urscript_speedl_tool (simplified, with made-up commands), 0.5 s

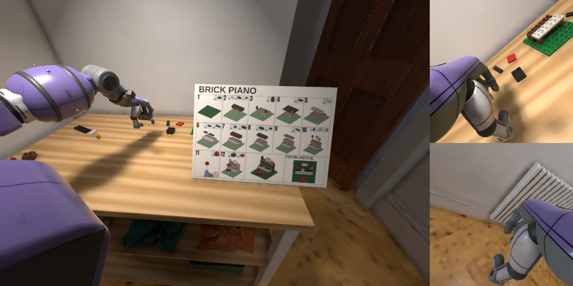R 511 299 -176, 0 100 0, 91 0 -42, 25, tips 16 19 106, 16 75 107, 6 43 75, -10 41 66. L -276 306 567, 1 100 1, -24 1 -97, 23, tips 17 -20 106, 17 -74 107, 6 -43 74, -10 -40 66. Base. Head 35 35. Camera 401, 0 57 82, 100 0 0

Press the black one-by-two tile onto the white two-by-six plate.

right: speedl(in_tool([0.000, 0.000, 0.000, 0.00, 0.00, 0.00]), a=5)
right: rq_move(188)
right: set_thumb([0.000, 0.000, 0.000])
right: set_index([0.000, 0.000, 0.000])
right: set_middle([0.000, 0.000, 0.000])
right: set_ring([0.000, 0.000, 0.000])
left: speedl(in_tool([0.000, 0.000, 0.000, 0.00, 0.00, 0.00]), a=5)
left: rq_move(194)
left: set_thumb([0.000, 0.000, 0.000])
left: set_index([0.000, 0.000, 0.000])
left: set_middle([0.000, 0.000, 0.000])
left: set_ring([0.000, 0.000, 0.000])
set_base([0.068, -0.156, 0.362])
set_head([0.00, 0.00])
